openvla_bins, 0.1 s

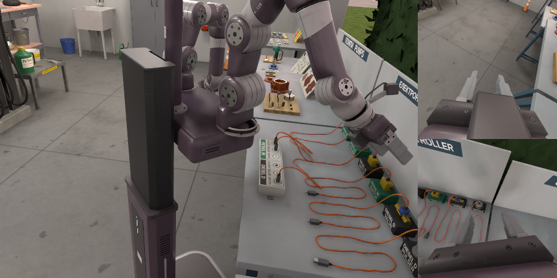R 435 33 728, 73 63 26, 16 22 -96, 62. L -20 -250 1605, -22 10 97, 97 -8 23, 44. Base. Camera 1605, 6 -87 -48

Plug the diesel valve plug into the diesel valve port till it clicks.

128 128 128 128 128 128 168 128 128 128 128 128 128 118 129 126 130
